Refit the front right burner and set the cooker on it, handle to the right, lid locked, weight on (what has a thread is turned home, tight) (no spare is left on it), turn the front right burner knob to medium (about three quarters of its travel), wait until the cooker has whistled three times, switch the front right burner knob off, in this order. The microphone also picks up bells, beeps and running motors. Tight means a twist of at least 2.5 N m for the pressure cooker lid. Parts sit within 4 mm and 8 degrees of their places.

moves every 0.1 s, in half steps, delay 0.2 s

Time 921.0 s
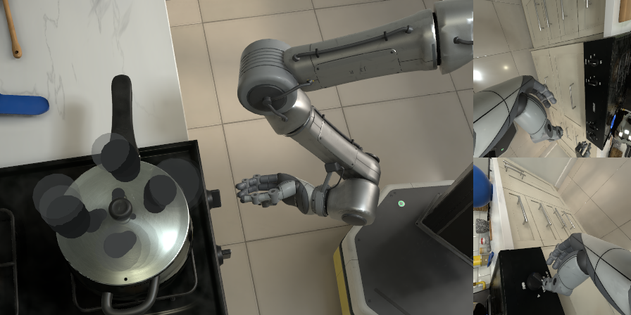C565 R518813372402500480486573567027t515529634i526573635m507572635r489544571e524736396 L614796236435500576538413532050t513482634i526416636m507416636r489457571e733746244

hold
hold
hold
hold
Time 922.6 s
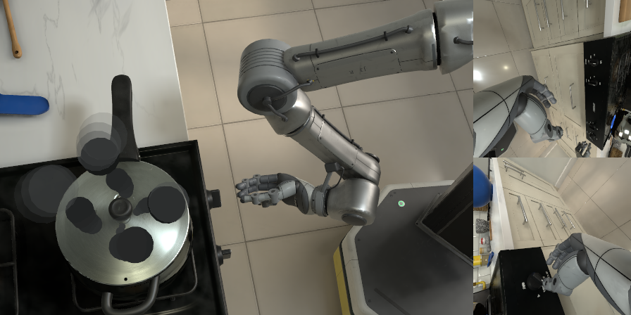C565 R518813372402500480486573567027t515529634i526573635m507572635r489544571e524736396 L614796236435500576538413532050t513482634i526416636m507416636r489457571e733746244

hold
hold
hold
hold
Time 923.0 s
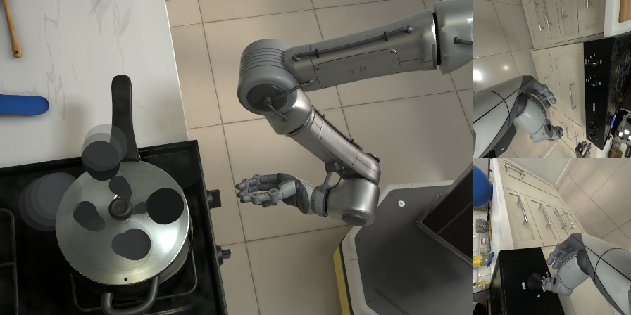C565 R518813372402500480486573567027t515529634i526573635m507572635r489544571e524736396 L614796236435500576538413532050t513482634i526416636m507416636r489457571e733746244

hold
hold
hold
hold
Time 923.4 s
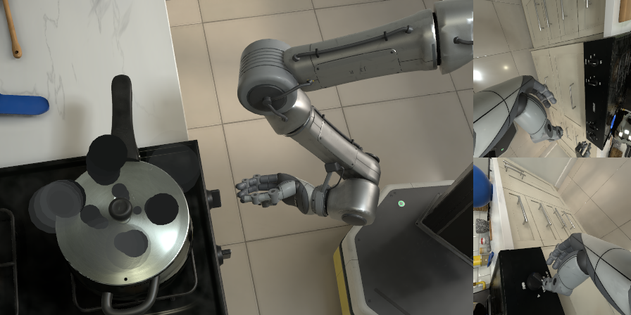C565 R518813372402500480486573567027t515529634i526573635m507572635r489544571e524736396 L614796236435500576538413532050t513482634i526416636m507416636r489457571e733746244

hold
hold
hold
hold
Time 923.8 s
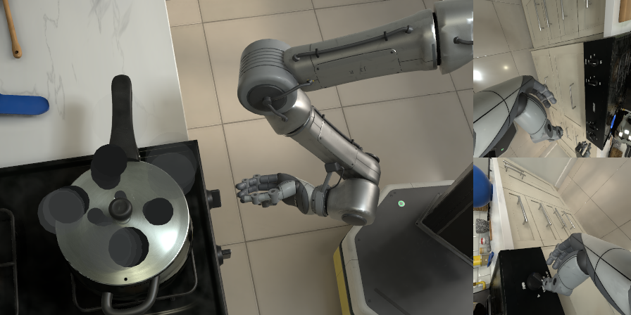C565 R518813372402500480486573567027t515529634i526573635m507572635r489544571e524736396 L614796236435500576538413532050t513482634i526416636m507416636r489457571e733746244

hold
hold
hold
hold
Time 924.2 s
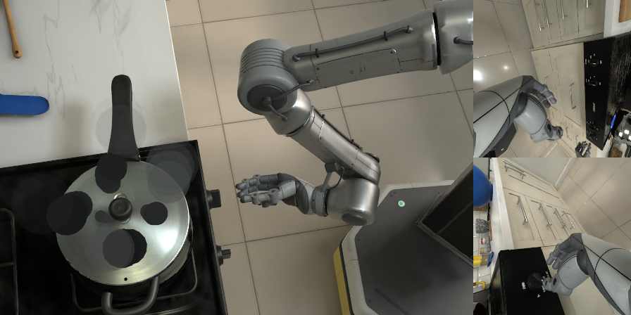C565 R518813372402500480486573567027t515529634i526573635m507572635r489544571e524736396 L614796236435500576538413532050t513482634i526416636m507416636r489457571e733746244

hold
hold
hold
hold
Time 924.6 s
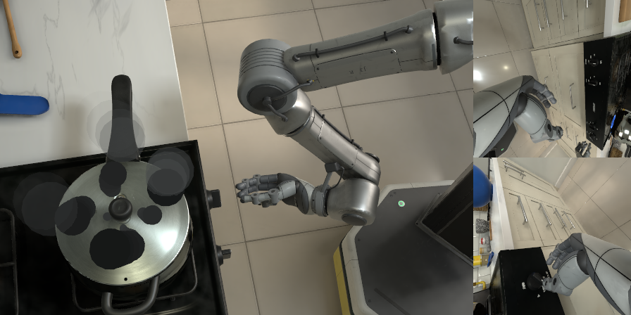C565 R518813372402500480486573567027t515529634i526573635m507572635r489544571e524736396 L614796236435500576538413532050t513482634i526416636m507416636r489457571e733746244

hold
hold
hold
hold
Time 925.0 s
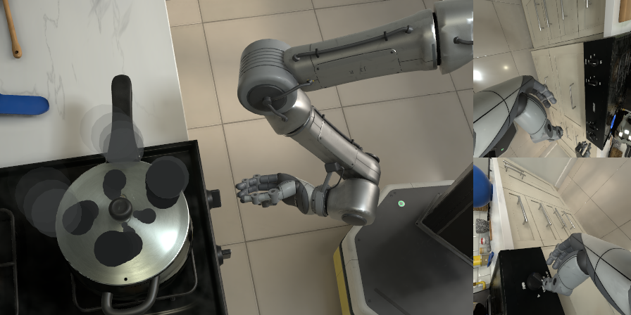C565 R518813372402500480486573567027t515529634i526573635m507572635r489544571e524736396 L614796236435500576538413532050t513482634i526416636m507416636r489457571e733746244

hold
hold
hold
hold
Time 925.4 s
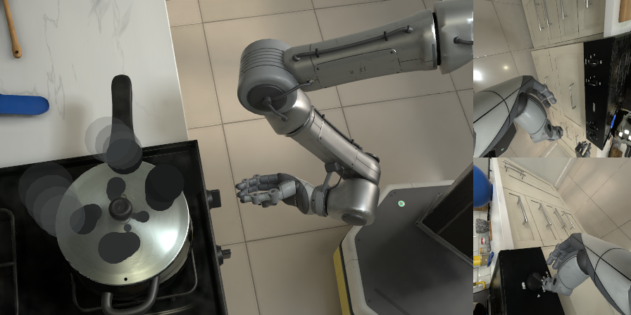C565 R518813372402500480486573567027t515529634i526573635m507572635r489544571e524736396 L614796236435500576538413532050t513482634i526416636m507416636r489457571e733746244

hold
hold
hold
hold
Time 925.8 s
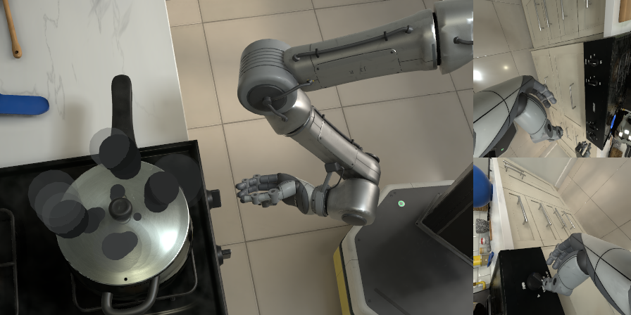C565 R518813372402500480486573567027t515529634i526573635m507572635r489544571e524736396 L614796236435500576538413532050t513482634i526416636m507416636r489457571e733746244

hold
hold
hold
hold
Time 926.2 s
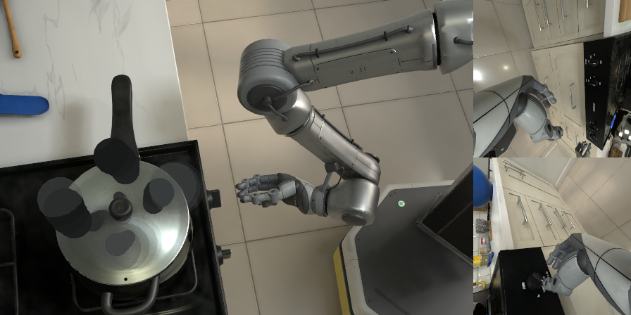C565 R518813372402500480486573567027t515529634i526573635m507572635r489544571e524736396 L614796236435500576538413532050t513482634i526416636m507416636r489457571e733746244

hold
hold
hold
hold
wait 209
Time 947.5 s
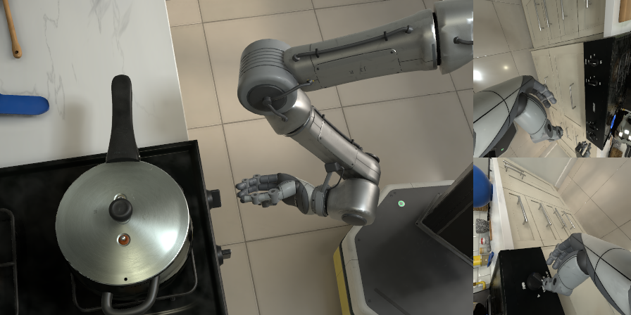C565 R518813372402500480486573567027t515529634i526573635m507572635r489544571e524736396 L614796236435500576538413532050t513482634i526416636m507416636r489457571e733746244

hold
hold
hold
hold
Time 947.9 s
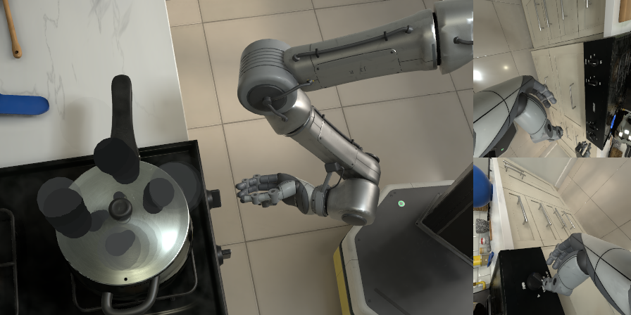C565 R518813372402500480486573567027t515529634i526573635m507572635r489544571e524736396 L614796236435500576538413532050t513482634i526416636m507416636r489457571e733746244

hold
hold
hold
hold
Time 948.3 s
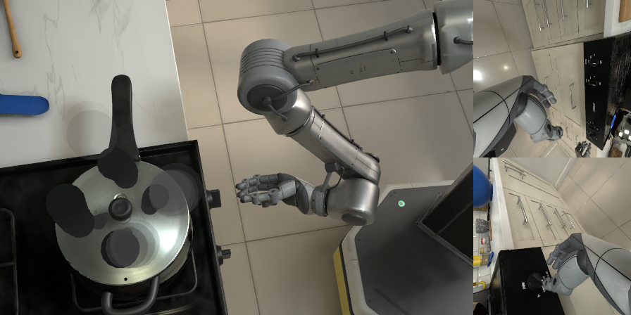C565 R518813372402500480486573567027t515529634i526573635m507572635r489544571e524736396 L614796236435500576538413532050t513482634i526416636m507416636r489457571e733746244

hold
hold
hold
hold
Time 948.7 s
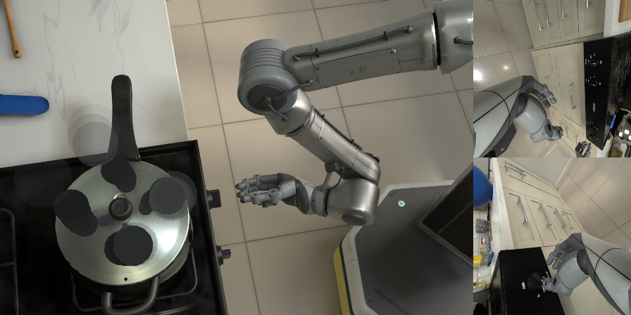C565 R518813372402500480486573567027t515529634i526573635m507572635r489544571e524736396 L614796236435500576538413532050t513482634i526416636m507416636r489457571e733746244

hold
hold
hold
hold
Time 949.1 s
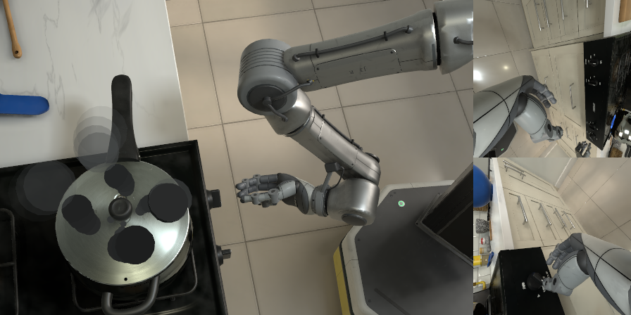C565 R518813372402500480486573567027t515529634i526573635m507572635r489544571e524736396 L614796236435500576538413532050t513482634i526416636m507416636r489457571e733746244

hold
hold
hold
hold
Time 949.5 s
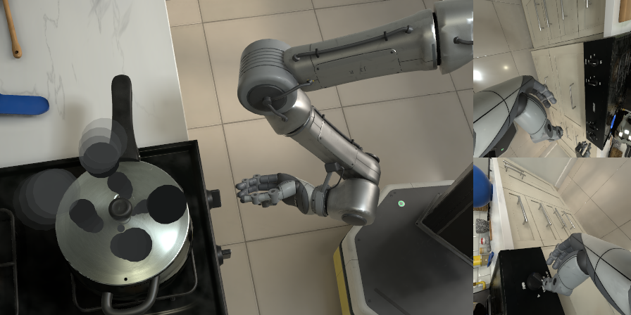C565 R518813372402500480486573567027t515529634i526573635m507572635r489544571e524736396 L614796236435500576538413532050t513482634i526416636m507416636r489457571e733746244

hold
hold
hold
hold
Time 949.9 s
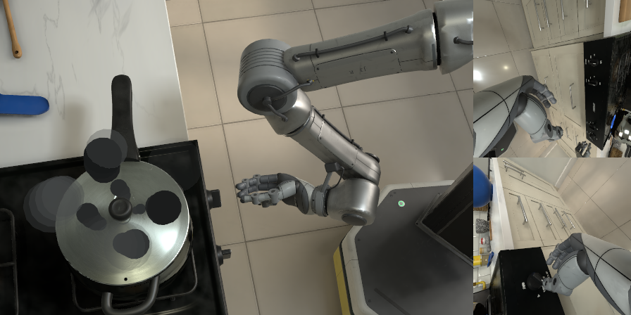C565 R518813372402500480486573567027t515529634i526573635m507572635r489544571e524736396 L614796236435500576538413532050t513482634i526416636m507416636r489457571e733746244

hold
hold
hold
hold
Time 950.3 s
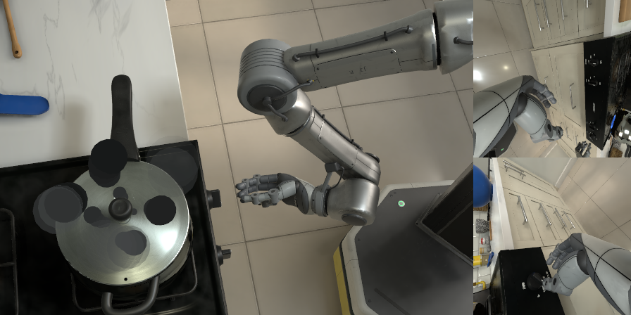C565 R518813372402500480486573567027t515529634i526573635m507572635r489544571e524736396 L614796236435500576538413532050t513482634i526416636m507416636r489457571e733746244

hold
hold
hold
hold
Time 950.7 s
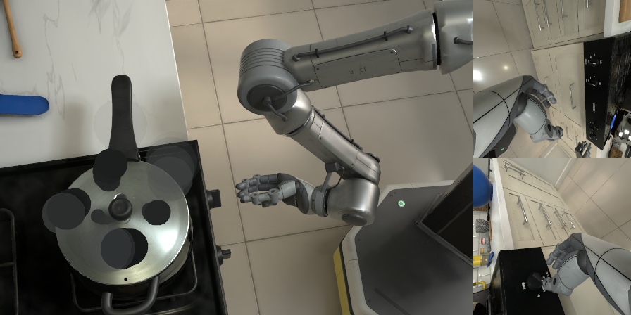C565 R518813372402500480486573567027t515529634i526573635m507572635r489544571e524736396 L614796236435500576538413532050t513482634i526416636m507416636r489457571e733746244

hold
hold
hold
hold
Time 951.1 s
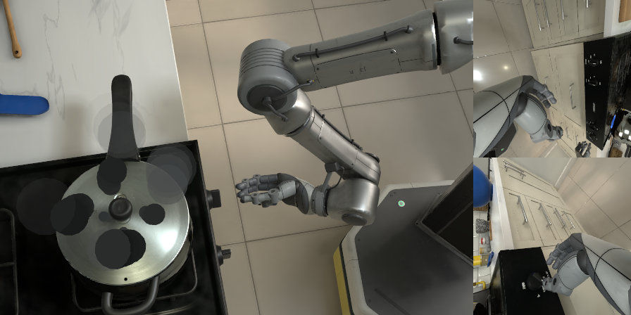C565 R518813372402500480486573567027t515529634i526573635m507572635r489544571e524736396 L614796236435500576538413532050t513482634i526416636m507416636r489457571e733746244

hold
hold
hold
hold
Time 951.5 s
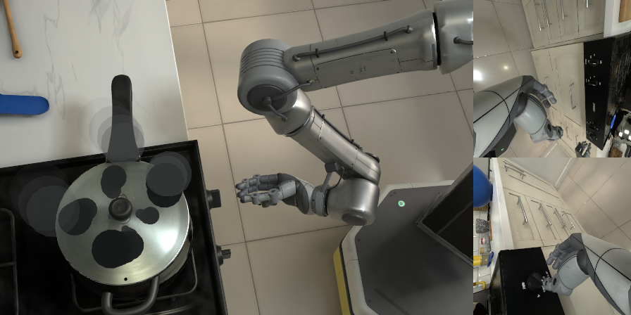C565 R518813372402500480486573567027t515529634i526573635m507572635r489544571e524736396 L614796236435500576538413532050t513482634i526416636m507416636r489457571e733746244

hold
hold
hold
hold
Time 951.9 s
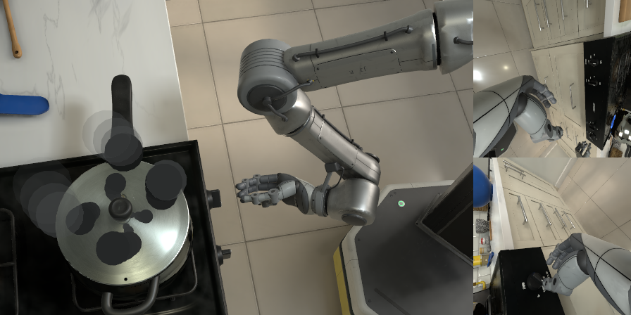C565 R518813372402500480486573567027t515529634i526573635m507572635r489544571e524736396 L614796236435500576538413532050t513482634i526416636m507416636r489457571e733746244

hold
hold
hold
hold
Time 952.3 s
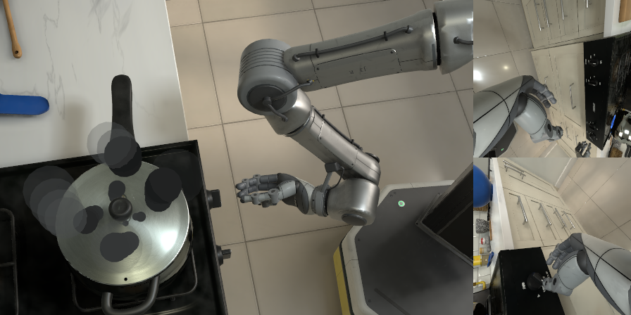C565 R518813372402500480486573567027t515529634i526573635m507572635r489544571e524736396 L614796236435500576538413532050t513482634i526416636m507416636r489457571e733746244

hold
hold
hold
hold
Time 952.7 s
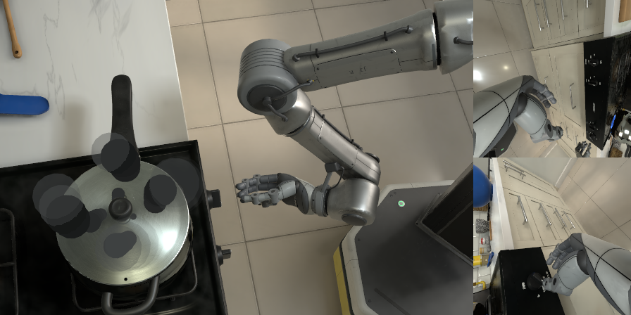C565 R518813372402500480486573567027t515529634i526573635m507572635r489544571e524736396 L614796236435500576538413532050t513482634i526416636m507416636r489457571e733746244

hold
hold
hold
hold
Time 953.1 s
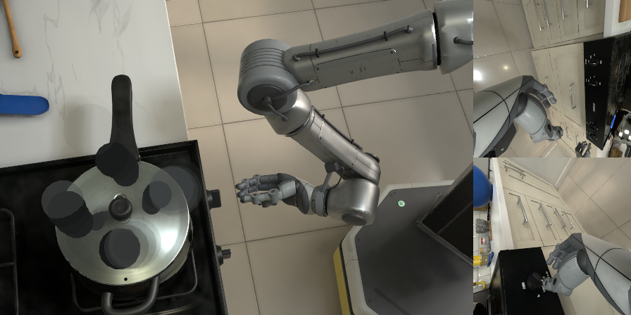C565 R518813372402500480486573567027t515529634i526573635m507572635r489544571e524736396 L614796236435500576538413532050t513482634i526416636m507416636r489457571e733746244

hold
hold
hold
hold
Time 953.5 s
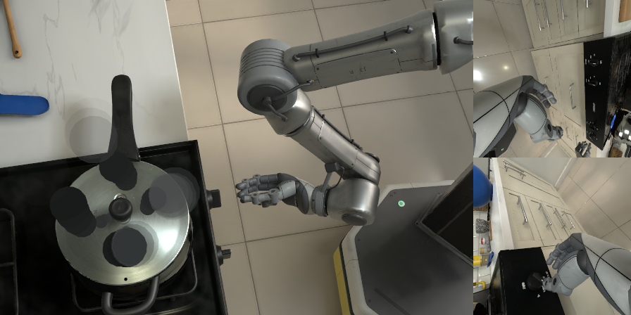C565 R518813372402500480486573567027t515529634i526573635m507572635r489544571e524736396 L614796236435500576538413532050t513482634i526416636m507416636r489457571e733746244

hold
hold
hold
hold
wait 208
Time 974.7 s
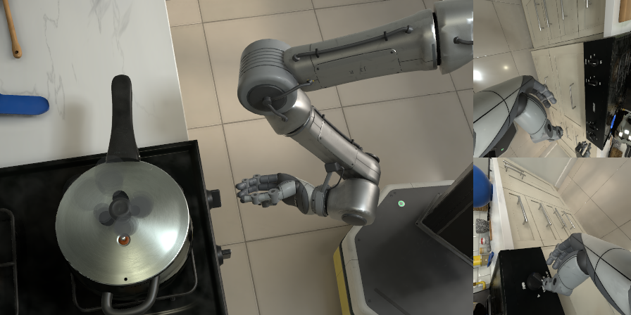C565 R518813372402500480486573567027t515529634i526573635m507572635r489544571e524736396 L614796236435500576538413532050t513482634i526416636m507416636r489457571e733746244

hold
hold
hold
hold
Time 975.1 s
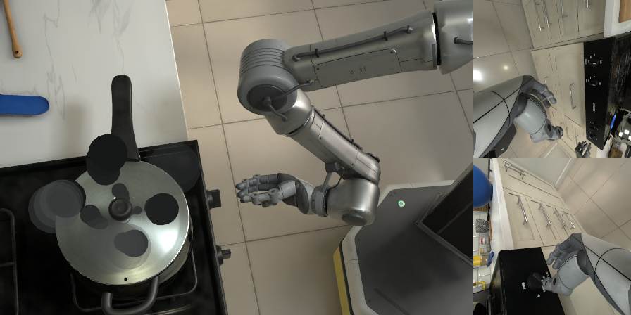C565 R518813372402500480486573567027t515529634i526573635m507572635r489544571e524736396 L614796236435500576538413532050t513482634i526416636m507416636r489457571e733746244

hold
hold
hold
hold
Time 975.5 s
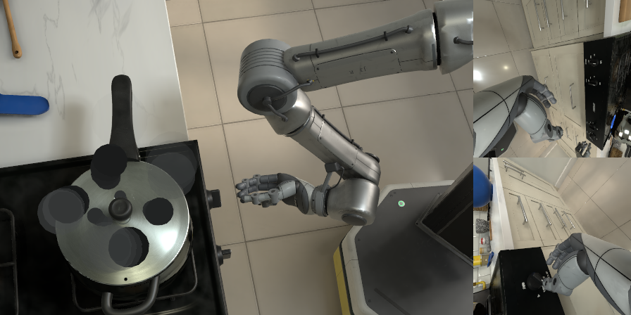C565 R518813372402500480486573567027t515529634i526573635m507572635r489544571e524736396 L614796236435500576538413532050t513482634i526416636m507416636r489457571e733746244

hold
hold
hold
hold
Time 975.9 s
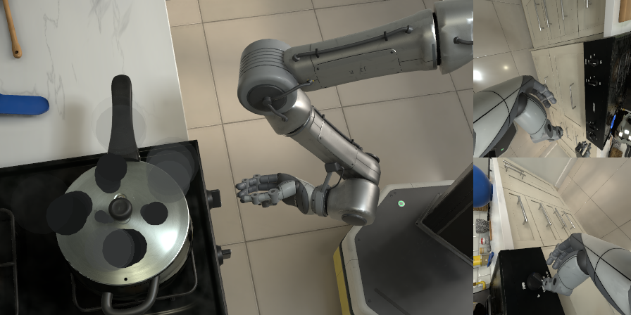C565 R518813372402500480486573567027t515529634i526573635m507572635r489544571e524736396 L614796236435500576538413532050t513482634i526416636m507416636r489457571e733746244

hold
hold
hold
hold
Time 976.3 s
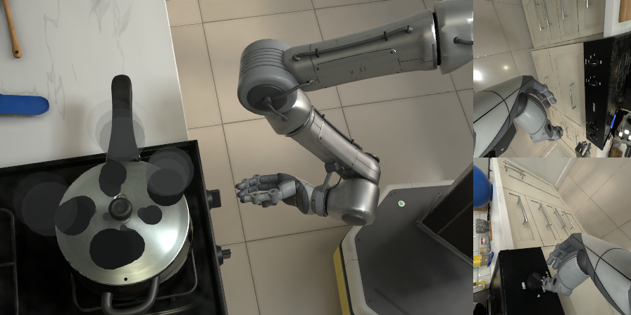C565 R518813372402500480486573567027t515529634i526573635m507572635r489544571e524736396 L614796236435500576538413532050t513482634i526416636m507416636r489457571e733746244

hold
hold
hold
hold
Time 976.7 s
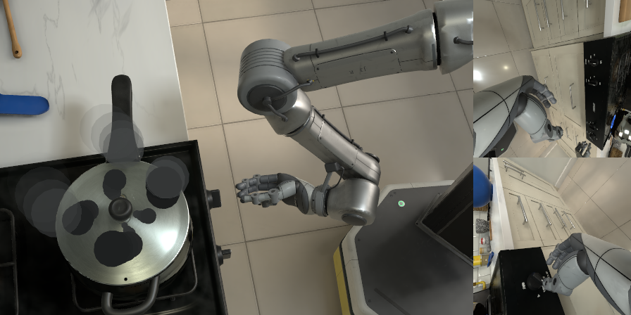C565 R518813372402500480486573567027t515529634i526573635m507572635r489544571e524736396 L614796236435500576538413532050t513482634i526416636m507416636r489457571e733746244

hold
hold
hold
hold
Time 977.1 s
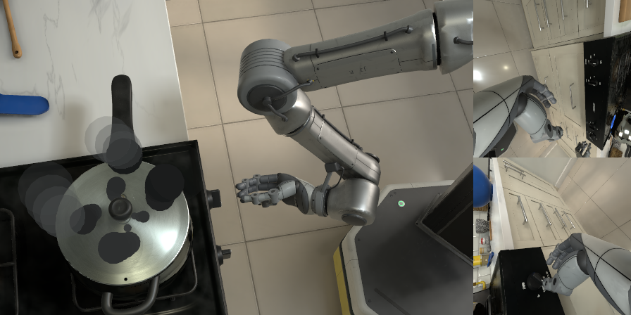C565 R518813372402500480486573567027t515529634i526573635m507572635r489544571e524736396 L614796236435500576538413532050t513482634i526416636m507416636r489457571e733746244

hold
hold
hold
hold
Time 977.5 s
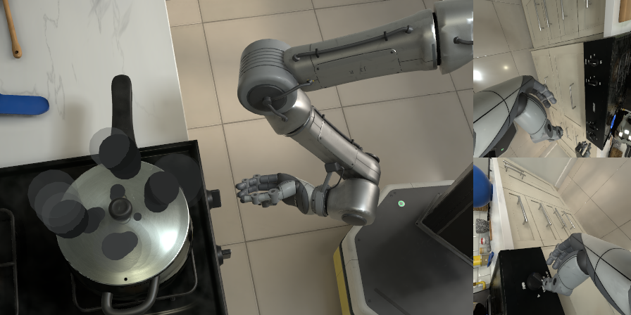C565 R518813372402500480486573567027t515529634i526573635m507572635r489544571e524736396 L614796236435500576538413532050t513482634i526416636m507416636r489457571e733746244

hold
hold
hold
hold
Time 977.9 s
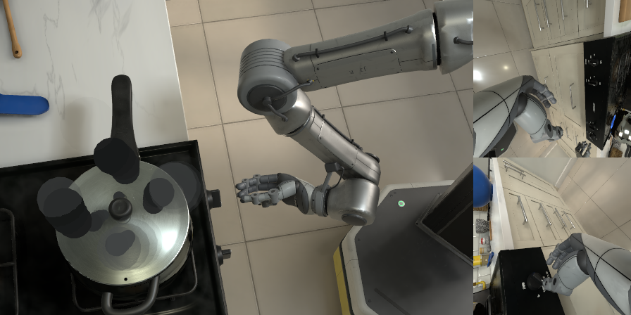C565 R518813372402500480486573567027t515529634i526573635m507572635r489544571e524736396 L614796236435500576538413532050t513482634i526416636m507416636r489457571e733746244

hold
hold
hold
hold
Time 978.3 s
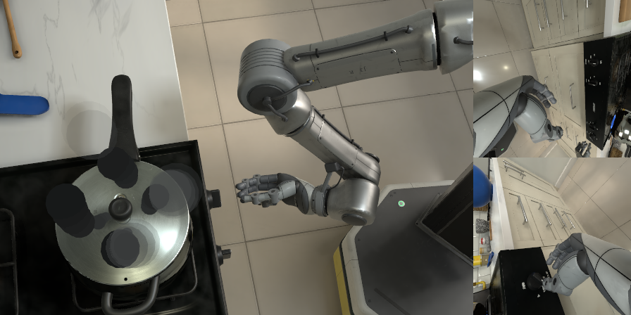C565 R518813372402500480486573567027t515529634i526573635m507572635r489544571e524736396 L614796236435500576538413532050t513482634i526416636m507416636r489457571e733746244

hold
hold
hold
hold
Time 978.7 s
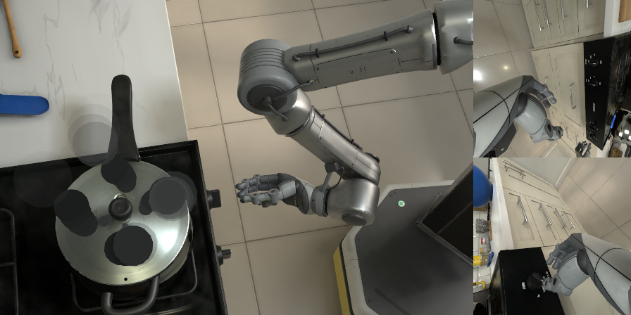C565 R518813372402500480486573567027t515529634i526573635m507572635r489544571e524736396 L614796236435500576538413532050t513482634i526416636m507416636r489457571e733746244

hold
hold
hold
hold
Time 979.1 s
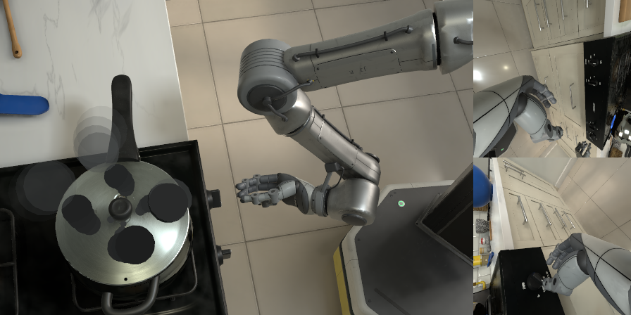C565 R518813372402500480486573567027t515529634i526573635m507572635r489544571e524736396 L614796236435500576538413532050t513482634i526416636m507416636r489457571e733746244

hold
hold
hold
hold
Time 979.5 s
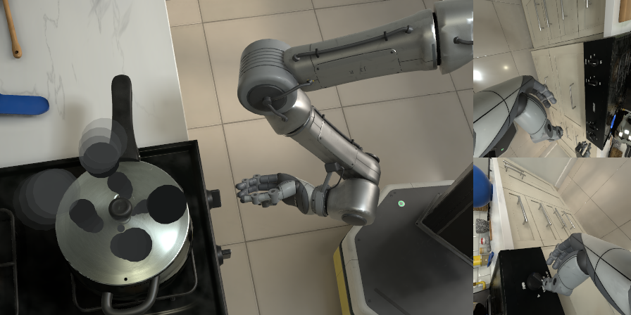C565 R518813372402500480486573567027t515529634i526573635m507572635r489544571e524736396 L614796236435500576538413532050t513482634i526416636m507416636r489457571e733746244

hold
hold
hold
hold
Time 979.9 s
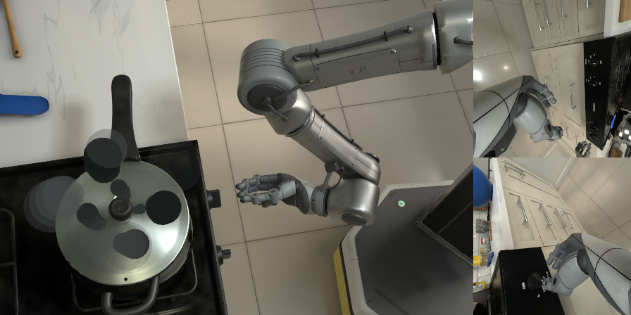C565 R518813372402500480486573567027t515529634i526573635m507572635r489544571e524736396 L614796236435500576538413532050t513482634i526416636m507416636r489457571e733746244

hold
hold
hold
hold
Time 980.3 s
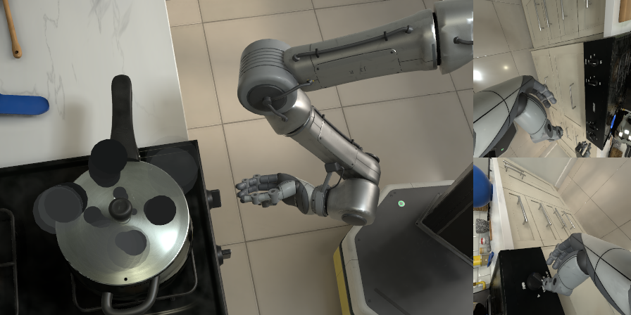C565 R518813372402500480486573567027t515529634i526573635m507572635r489544571e524736396 L614796236435500576538413532050t513482634i526416636m507416636r489457571e733746244

hold
hold
hold
hold
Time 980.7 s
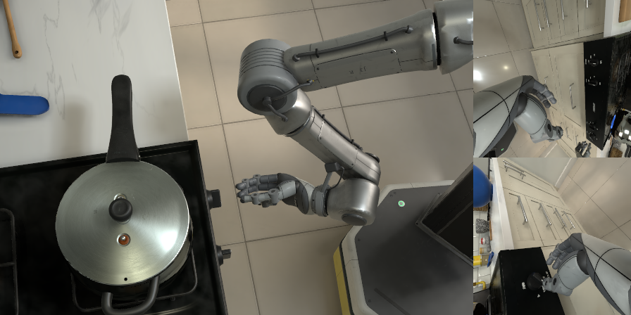C565 R518813372402500480486573567027t515529634i526573635m507572635r489544571e524736396 L614796236435500576538413532050t513482634i526416636m507416636r489457571e733746244

hold
hold
hold
hold
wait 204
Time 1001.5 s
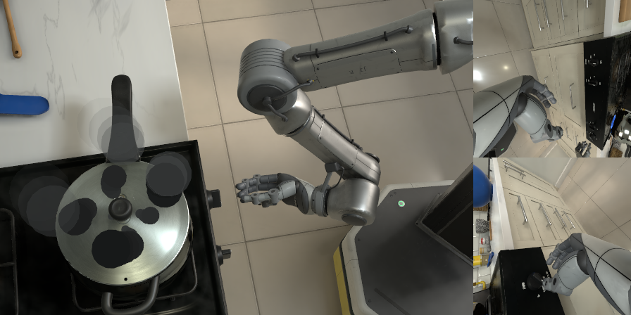C565 R518813372402500480486573567027t515529634i526573635m507572635r489544571e524736396 L614796236435500576538413532050t513482634i526416636m507416636r489457571e733746244

hold
hold
hold
hold
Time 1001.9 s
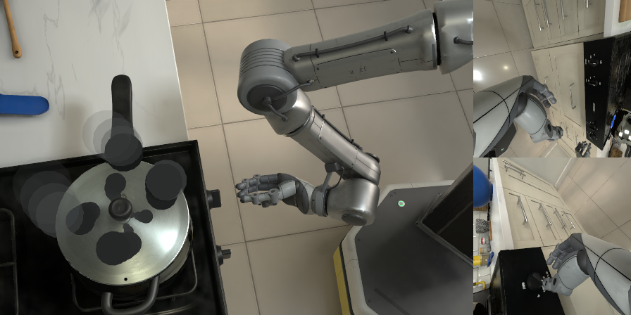C565 R518813372402500480486573567027t515529634i526573635m507572635r489544571e524736396 L614796236435500576538413532050t513482634i526416636m507416636r489457571e733746244

hold
hold
hold
hold
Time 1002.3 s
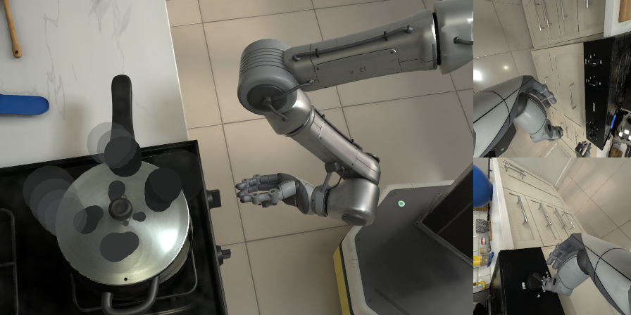C565 R518813372402500480486573567027t515529634i526573635m507572635r489544571e524736396 L614796236435500576538413532050t513482634i526416636m507416636r489457571e733746244

hold
hold
hold
hold
